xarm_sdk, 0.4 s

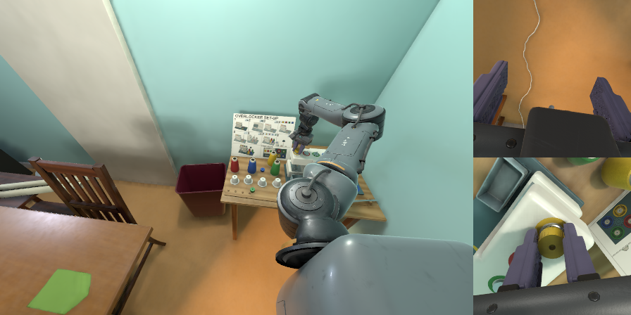R -137 -788 199, 0 0 -100, 73 -68 0, 27. L 463 -7 9, 0 0 -100, 0 -100 0, 94. Base. Head -86 44. Camera 166 -82 799, 5 -72 -69, -100 -7 0
right.set_servo_cartesian([-136.7, -788.0, 199.4, -179.9, 0.0, 47.1])
right.set_gripper_position(240)
left.set_servo_cartesian([463.5, -7.0, 9.2, -180.0, 0.0, 0.0])
left.set_gripper_position(850)
base.move(0.0, 0.0, 0.0)
head.move(-86.0, 43.8)

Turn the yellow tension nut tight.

right.set_servo_cartesian([-136.6, -788.1, 200.4, -180.0, 0.0, 36.8])
right.set_gripper_position(330)
left.set_servo_cartesian([463.2, -7.1, 9.0, -180.0, 0.0, 0.0])
base.move(0.0, 0.1, 0.0)
